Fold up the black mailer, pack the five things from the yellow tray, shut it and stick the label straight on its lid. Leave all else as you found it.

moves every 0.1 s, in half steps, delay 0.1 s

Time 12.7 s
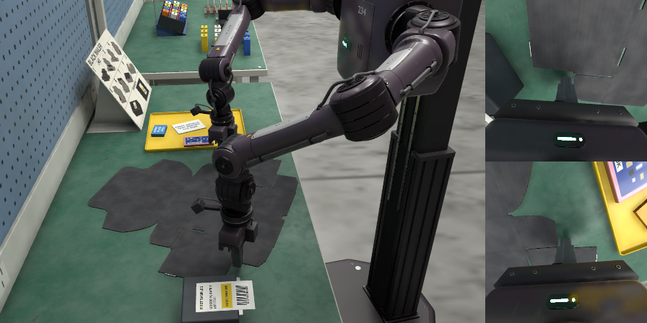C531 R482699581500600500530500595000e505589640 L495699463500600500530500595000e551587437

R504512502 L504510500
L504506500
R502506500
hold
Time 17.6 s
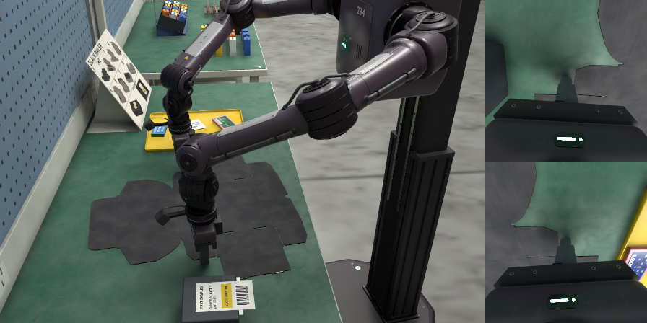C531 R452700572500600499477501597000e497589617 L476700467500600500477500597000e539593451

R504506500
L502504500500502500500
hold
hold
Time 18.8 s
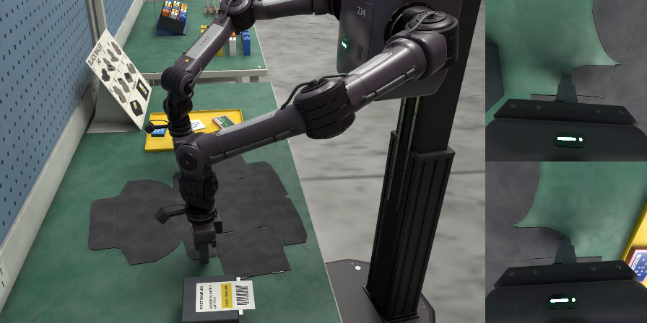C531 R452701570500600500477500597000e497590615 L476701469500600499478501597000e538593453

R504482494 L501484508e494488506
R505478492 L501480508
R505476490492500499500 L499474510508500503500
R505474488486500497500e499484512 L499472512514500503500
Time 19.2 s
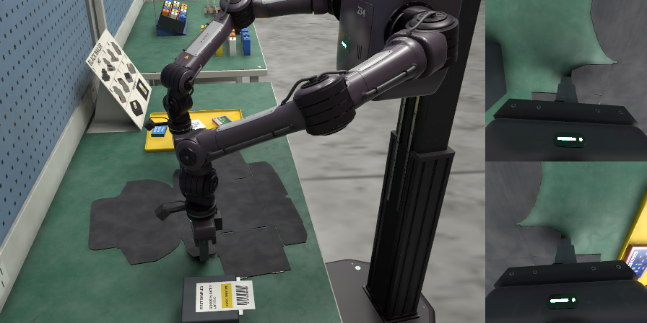C531 R452698570500600500478500597000e497588616 L476698469500600499478501597000e538591452

R505470486480500497500e501484522 L499470514518500505500
R505468482478498495500e506494528 L497468518522500505500
R507468480474498494500e508500533 L497470522526500506500
R507474482472500494500 L497476520528500508500
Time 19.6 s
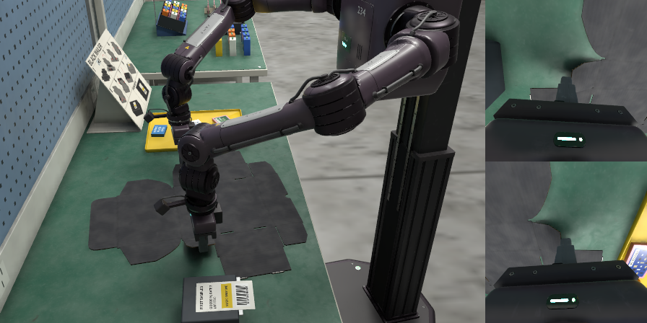C531 R453692568502599488477512597000e498585622 L475692471497599511477489597000e542589446

R499504510474500494500 L504502494526502508500
R494534534476500494500 L510532469524502506500
R494546524480500495500 L508548474520500503500
R502544500486500497500 L502546500514500503500
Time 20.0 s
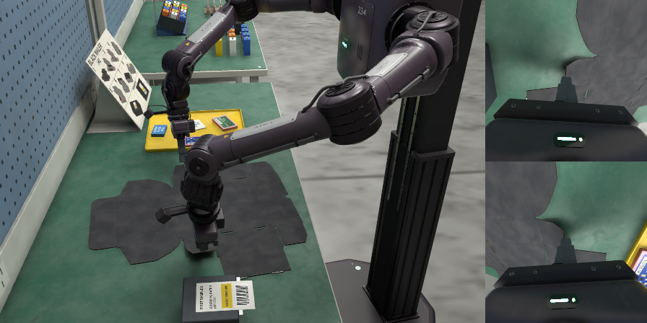C531 R452693570507595469478531592000e500588630 L476693470493595530479469593000e547591442

R507524488492500499500 L499524514508500503500
R507498484 L499498518
R507476482 L501476518
R510462475 L498462528
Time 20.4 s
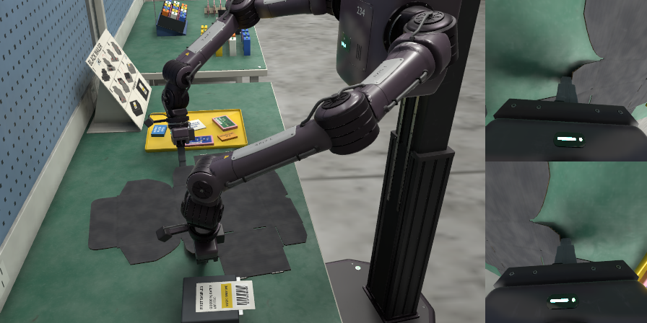C531 R452699569508593463479538590000e501593630 L475699470492593536479463590000e547595443

R512458463 L495458540500500500500
R515460453 L493460550
R515464451 L491464552
R515470447 L488470557
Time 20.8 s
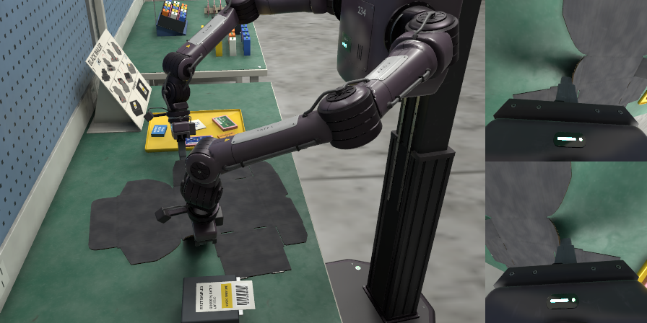C531 R454690562508593463479538590000e500589630 L474690477492593536479463591000e547592442

R516482445 L488484557
R516496445 L490496556
R515508447496500498500 L491508554504500502500
R515518451492500497500 L491520552508500503500
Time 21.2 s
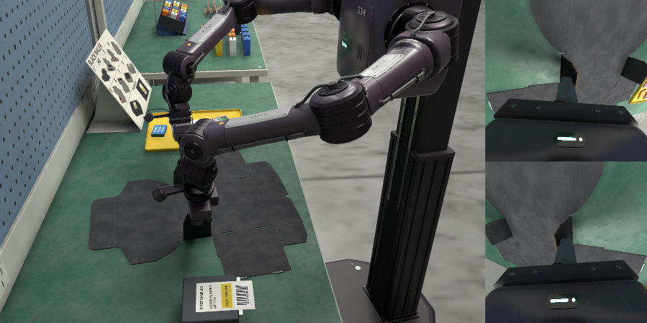C531 R457687549508593463479538590000e499589625 L471687490492593536479463591000e544592446

R513530457488500497500 L493530544514500503500
R510536465484500497500 L496536538516500503500
R508532476486500497500 L496532524514500503500
R505524486490500499500 L499524516510500503500
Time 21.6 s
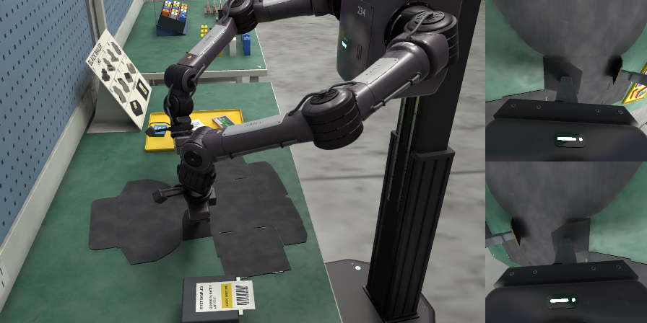C531 R459693540510589455480546586000e499595620 L469693500490589544480455587000e542598450

R504512494494500500500 L502512506
R504500500498500500500 L502500502
R502486506504500502500 L504486494496500500500
R499472516510500503500 L507472486492500499500
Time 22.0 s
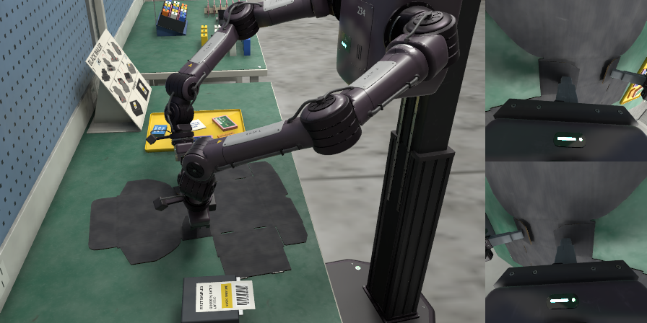C531 R460696538511586451480550584000e499598619 L468696502489587548480451585000e542600451

R496464528516500503500 L510464475484500497500
R494460538524500506500e490456495 L510460463476500494500
R491466548528500506500e491452489 L513464455472500494500
R490476556530500506500e491466485 L515476447470500492500
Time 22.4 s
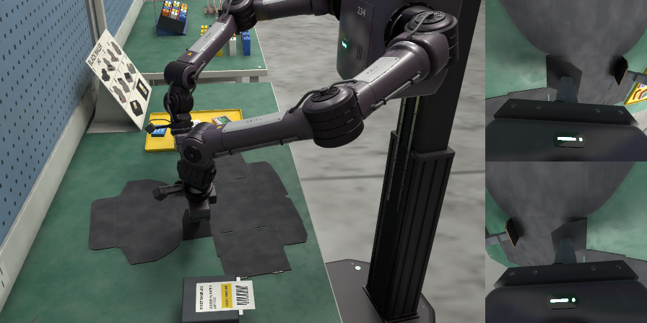C531 R459689543509592462479539589000e498591621 L470689496491592538479461590000e542594449

R497492554530500508500e495478486 L519492449470500492500
R507504553528500508500 L527502456474500494500
R526508556522500505500 L549508461478500495500
R546508563520500503500 L570508464480500495500
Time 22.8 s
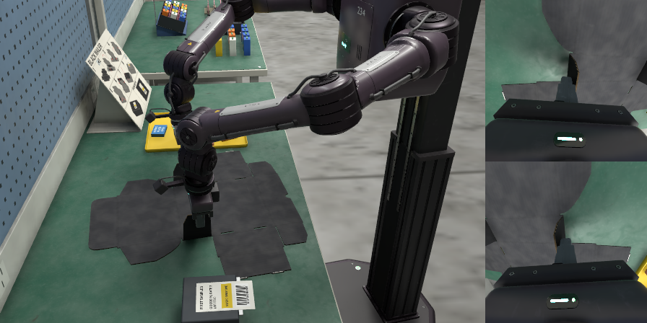C531 R457687555503598482477518596000e497584620 L474687485496598517478482596000e541589448

R560506564518500503500 L584506471482500497500e528486468
R568508562516500503500 L590506476484500497500e534490466
R575510557512500503500 L591508482488500497500e536500468
R577512547508500503500 L591512490492500497500e538504470
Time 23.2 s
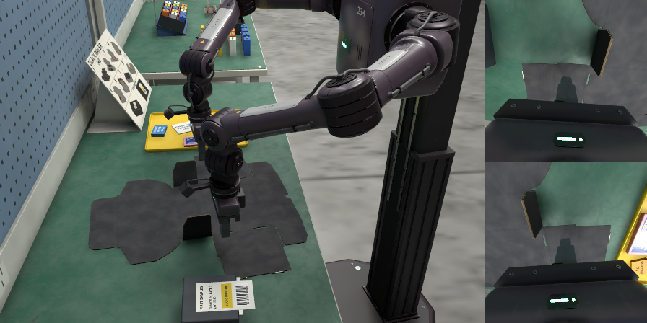C531 R470689569501600496477504597000e499583629 L491689478498600503477497597000e548586440

R582514541 L590514500e538502472
R584514535 L590514506e542504473
R586514532 L592514510
R586516532 L594514510
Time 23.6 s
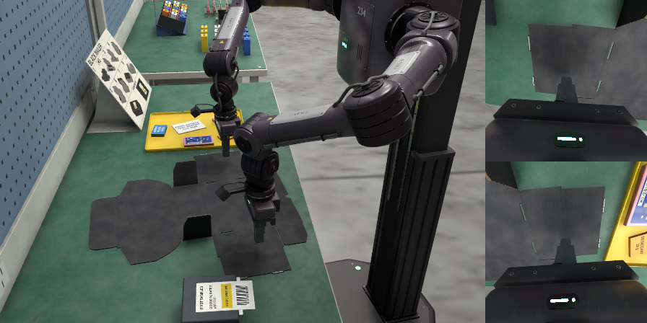C531 R487692578499600500477500597000e504583640 L511692477499600500477500597000e558587433

R586516532 L592516510
R580514529 L584514509
R549508519 L552508507
L518502503
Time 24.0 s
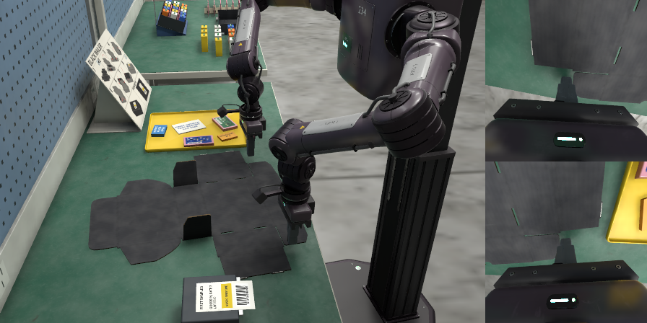C531 R506695585499600500477500597000e509586648 L530695479499600500477500597000e569589427

R500500500
hold
hold
hold
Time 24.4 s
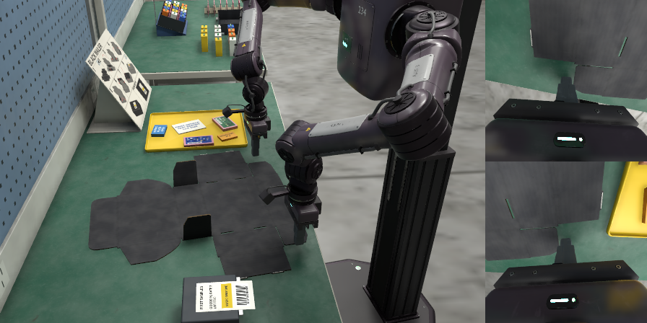C531 R508696586500600500477500597000e510586649 L532696480500600500477500597000e570589427

R504514500e493502490 L502514502
R502528498 L500528504
R500522498 L500524502
R502512498 L500512502
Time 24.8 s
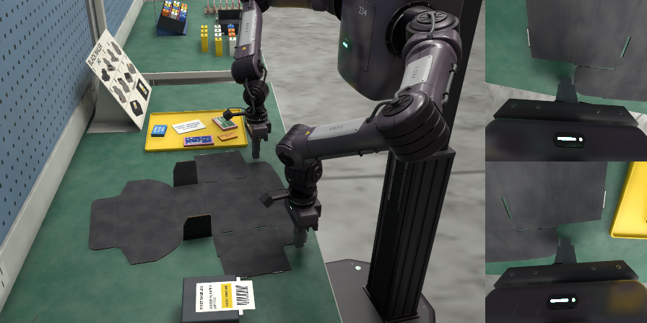C531 R508699585500600500477500597000e509587647 L532699480500600500477500597000e569591428

R504506496 L502504506
R506502492 L501502510
R507502486 L499500512
R505502486 L499500514
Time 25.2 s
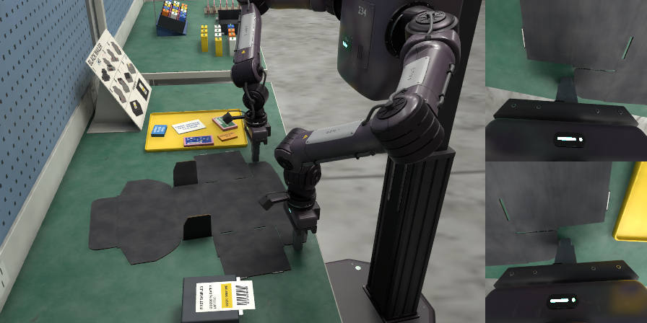C531 R508701585499600500477500597000e508588646 L532701481500600499477501597000e568592429

R503500490 L499500508
R503498492 L500496506
R503494492 L500494506
R503490492 L500490506502500500500
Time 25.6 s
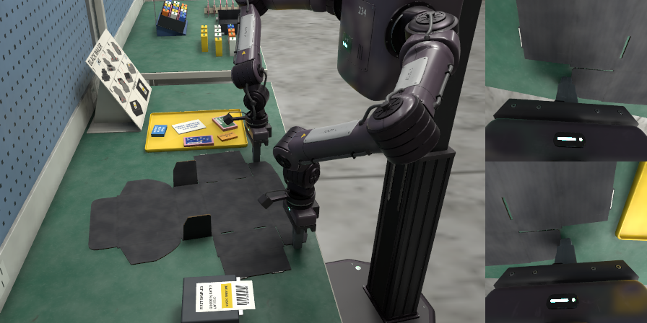C531 R508701584500600501477499597000e507589645 L532700482500600499477501597000e566592429

R503484492 L499484508
R503478492496500500500 L499480508
R503476490492500497500 L499476510508500503500
R503474488486500497500 L499474512514500503500
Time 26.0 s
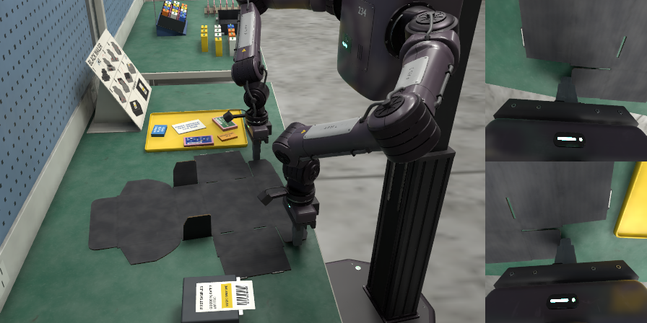C531 R509698583500600500477500597000e508587645 L532698482500600499477501597000e567591429

R505470486480500497500 L499470516520500505500e531480486
R505468482476500496500 L497468518524500506500
R507470478474500494500 L497470522526500508500
R505476482472500494500 L497478520528500508500
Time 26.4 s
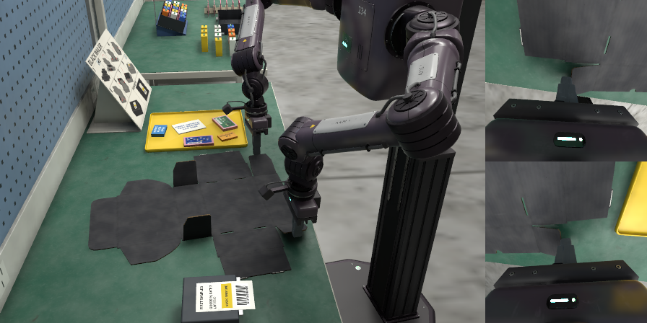C531 R509692581502599488478512597000e513585653 L531692484498599511477488597000e574587425

R499504508472500494500 L502504494528502506500
R494532532476500494500 L508532470524500506500
R496546524480500497500 L508548476518500505500
R500546500484500497500 L502546498514500505500
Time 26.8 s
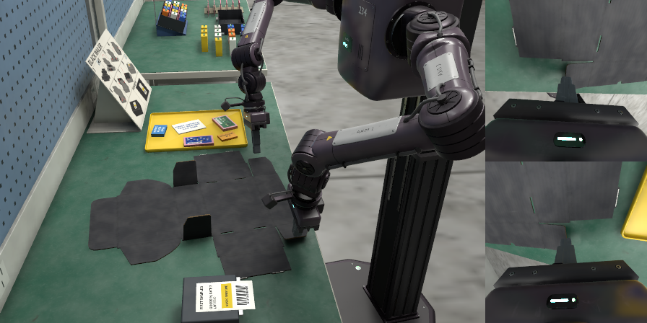C531 R509693583507595470479531593000e523585663 L532693483493595530479469593000e586586422

R503526488 L499526514508500503500
R505500482 L497500518
R505476480 L497476518
R508462472 L496462528
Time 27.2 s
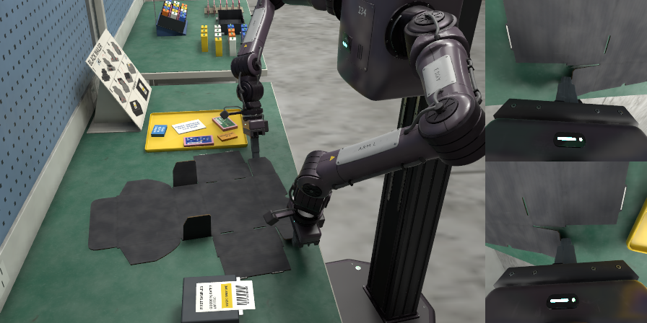C531 R509699582508593464479537591000e523587663 L531699483492593536479464591000e585589423

R512458463e487488491 L493458540
R515458451e477488483 L491460550
R511464449 L487466551
R514472445 L488470557
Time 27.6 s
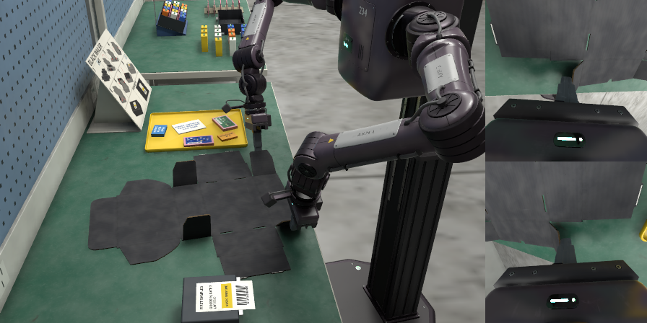C531 R511690575508593463479537590000e521585661 L530690491491593536479463591000e584588423

R516484445 L490482557e451502513
R516494445498500500500 L490496556502500500500
R515508447496500500500 L489510553504500500500
R513520451492500499500 L491520550508500503500
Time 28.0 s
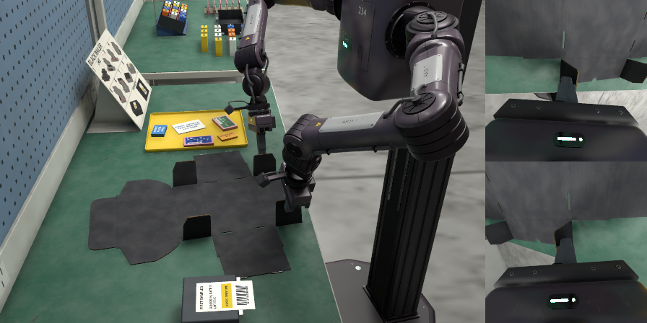C531 R513687563508593463479538590000e514586654 L527687503492593536479463590000e575589425

R511530457486500497500 L491530544514500505500
R510534465484500497500 L494536536516500505500
R508532476486500497500 L496532524514500503500
R505526486490500497500 L499524516510500503500
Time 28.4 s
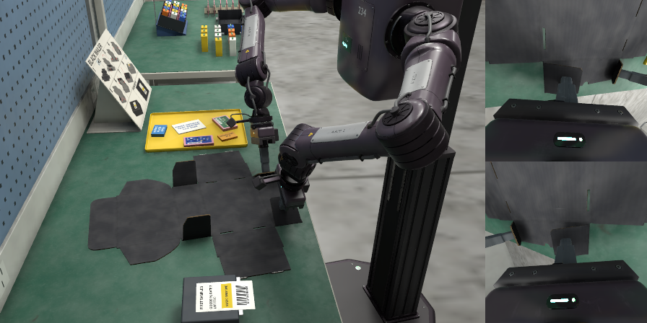C531 R515693553510589455480546587000e511592648 L525693513489589544480454587000e570594428

R502514494494500500500 L499512508
R502500500 L502502500
R501486508504500500500 L502486494496500500500
R499474516510500503500 L505474486492500497500
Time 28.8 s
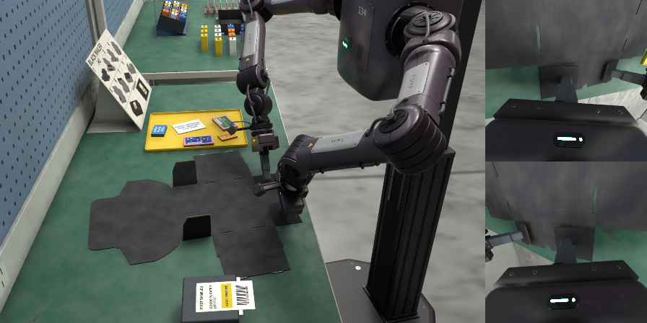C531 R516696551511586451480550584000e511595648 L524696515489587548481450585000e570597429

R496466528516500505500 L508464474484500497500
R494460536524500506500e488464495 L510460465476500494500
R492454538528500506500e481458485 L510454463472500492500
R492448534528500506540 L506448466470500492540
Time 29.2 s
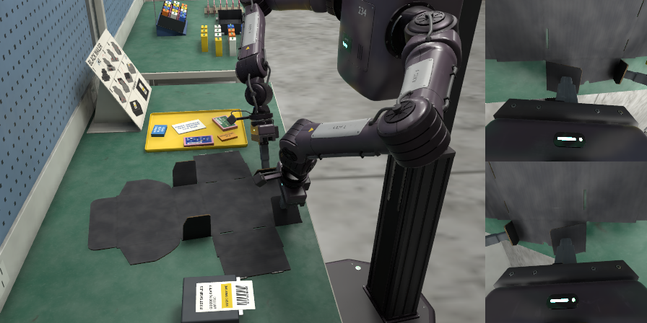C531 R515689556508592461479539589000e510589649 L526689509491592538479461590000e570592428

R495442514524504506540 L489438485474500494540e449464519
R501440492520510503540 L467436508480500495540e430466532
R505462484512520499540 L440462526484500495540e411478550
R507486486506530496540 L417488539486500497540
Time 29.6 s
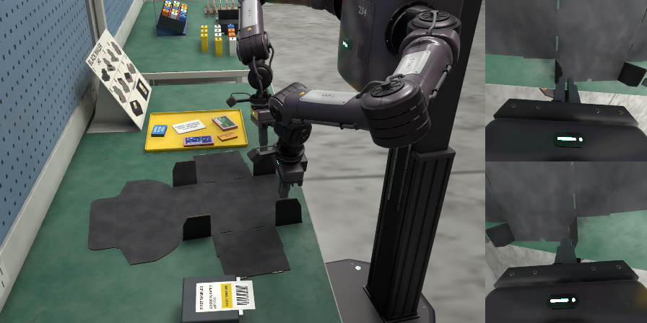C531 R514677559504597478482522596003e505581643 L523676506495598520478479595012e560584431

R507496488506534496540 L409500544486500497540
R509496487506534496528 L409504544488500497540
R511498485504536498500 L413516539488500497500
R513500483504536498500 L420528533490500499500
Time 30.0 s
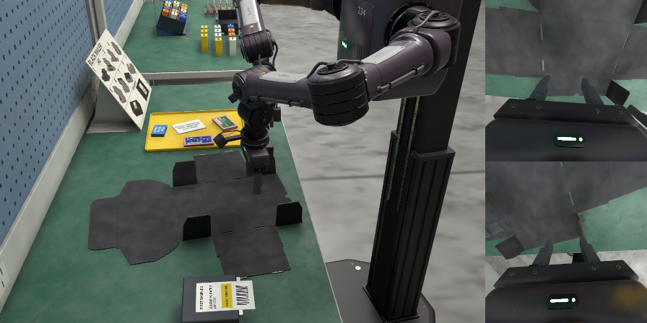C531 R515675556502598482506518598060e502581637 L503676515498599511477489597069e540583448

R513500481504536496500 L424546529492500499500
R511500481504536496500 L428560521492500499500
R511502483504534496500 L431570520492502499500
R511502483504534498500e488502465 L437570516492502501500
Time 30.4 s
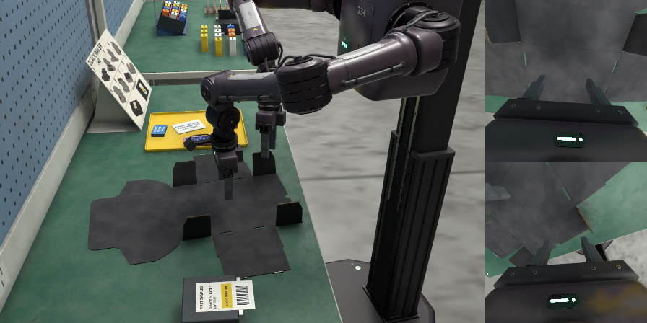C531 R517675552499599485534514593060e500584630 L485686522500600503477497597081e529588467

R513502483504536498500 L463542510496500502500
R513504483504536496500 L490512501
R513506483504536496500 L502500494
R511508485504536498500
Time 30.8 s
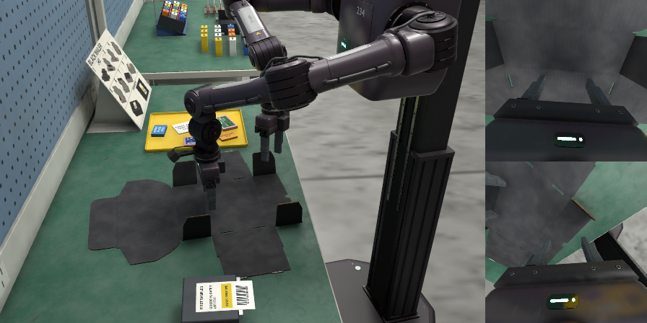C531 R519676549498599488558510580060e498585622 L476695525501600500478500597081e525593480

R511512483504536498500e494506464
R513518483504534498500e493494455
R513528481504534500500e495504454
R513534481504536502500e499522458
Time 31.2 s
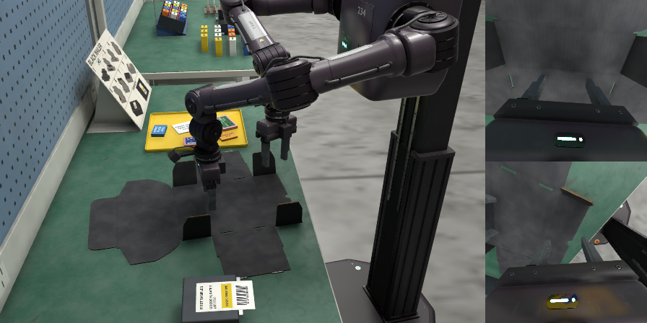C531 R521679545497600492578507562060e496586614 L476695524500600500478500597081e526593480

R513540483502536502500e504532464
R511544487502536500500
R509548487504536500500
R509544487504532502500
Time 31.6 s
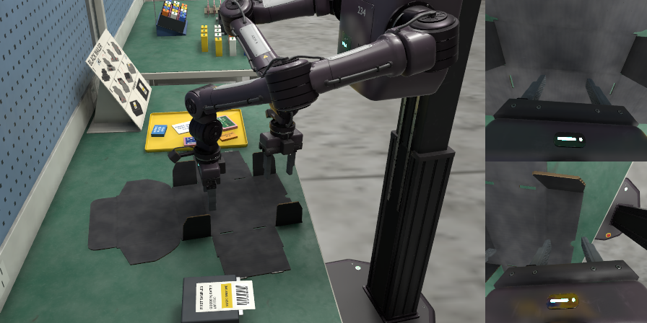C531 R523688541495600496593506537060e497593605 L476695524500600500478500597081e526593480

R508524493502520502500
R504506498
hold
hold
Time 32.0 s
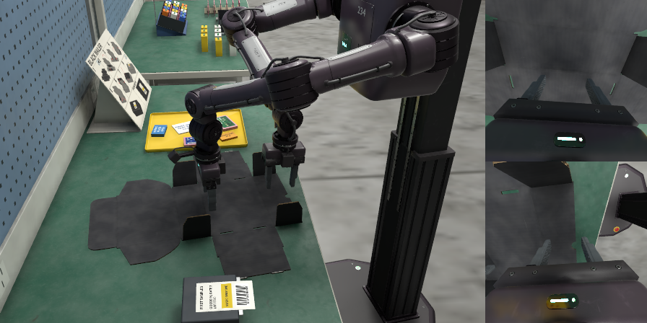C531 R525695539494600499597507522060e498598601 L476695524500600500478500597081e526593480

hold
R500508500 L500512500
R498516498 L500526500
R496520498 L502524500
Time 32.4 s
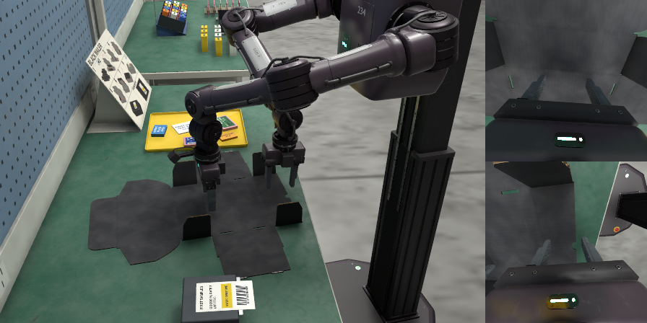C531 R524695539494600499597507522060e498598601 L475696524500600500478500597081e526594481

R496518500 L502514500
R498514500 L502510500
R498510498 L502514500
R492506497 L504514500
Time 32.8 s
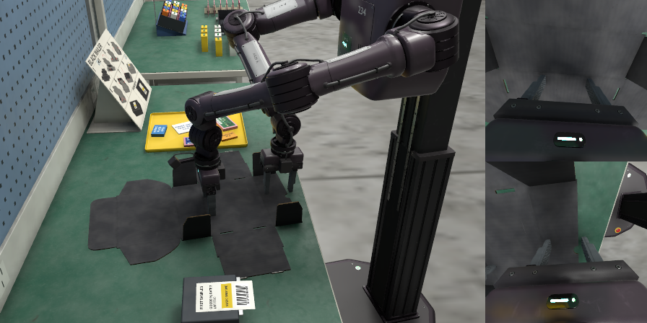C531 R523700539494600499597507523060e499600601 L475700524500600500478500597081e526596482

R484502497 L506514500
R480502497 L508514501
R484502497498502502500
R486500497 L510516501
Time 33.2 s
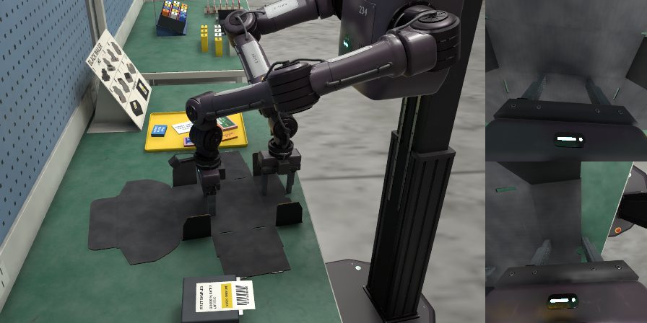C531 R522700539495600499597505523062e499600601 L475700524499600500478500597081e526596482

R486498497
R486494497
R486490497
R486486497
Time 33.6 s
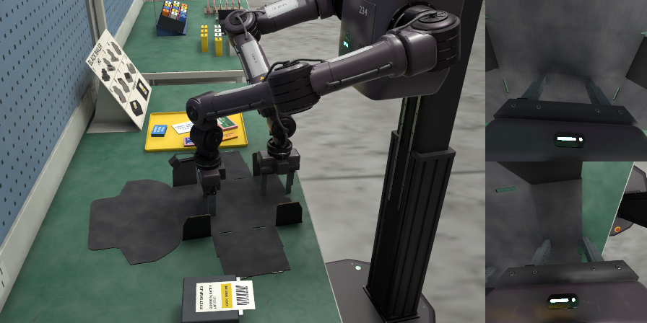C531 R522700539496600498597505522063e499600602 L475700524499600500478500597081e526596482

R484482497
R482478497
R480474497500502504507
R476468494
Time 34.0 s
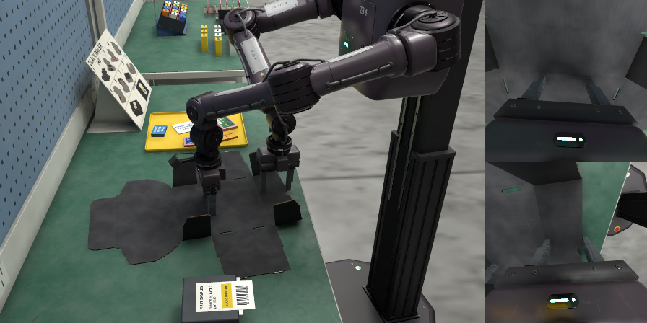C531 R521697539496600498597505522063e499599602 L475700524499600500478500597081e526596482

R470464492e492472499
R462464492
R464468492
R498486500e496484498
